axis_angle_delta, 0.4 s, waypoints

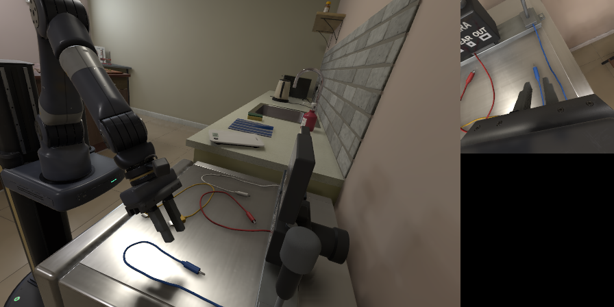R 614 -168 1045, 58 -6 -82, -10 -99 0, 25. Base. Camera 795 -465 1386, -25 88 -40, 93 33 15

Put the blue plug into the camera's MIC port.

position: 0.6 -0.1 -2.2; rotation: -0.03 0.19 -0.98 0.3
base: 0.0 0.0 0.0
